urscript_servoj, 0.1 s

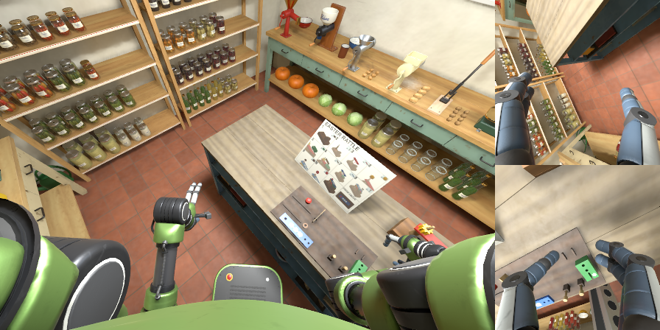R joints 75 3 93 40 -97 90, 249 -587 136, -1 -1 -100, -94 -34 1, 54, tips 0 -36 146, 12 35 147, -12 34 146. L joints 0 -29 140 0 -107 0, 370 220 271, 69 0 -72, -72 0 -69, 126, tips 0 75 145, 12 -74 147, -12 -74 147. Torso joints 815. Base. Camera 101 2 988, 54 3 -84, 6 -100 0
servoj([1.3079, 0.0480, 1.6233, 0.6908, -1.6952, 1.5651]) # right
rq_move(146) # right
set_thumb([0.000, -0.036, 0.146]) # right
set_index([0.012, 0.035, 0.147]) # right
set_middle([-0.012, 0.034, 0.146]) # right
servoj([-0.0008, -0.5028, 2.4487, -0.0015, -1.8750, 0.0016]) # left
rq_move(0) # left
set_thumb([0.000, 0.075, 0.145]) # left
set_index([0.012, -0.074, 0.147]) # left
set_middle([-0.012, -0.074, 0.147]) # left
set_torso([0.815])
set_base([0.000, 0.000, 0.0000])

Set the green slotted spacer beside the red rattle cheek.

servoj([1.3568, -0.0825, 1.6656, 0.6500, -1.8490, 1.2402]) # right
rq_move(145) # right
set_thumb([0.000, -0.037, 0.146]) # right
set_middle([-0.012, 0.035, 0.146]) # right
servoj([0.0002, -0.5029, 2.4485, -0.0010, -1.8747, 0.0006]) # left
set_base([0.000, 0.000, -0.0002])
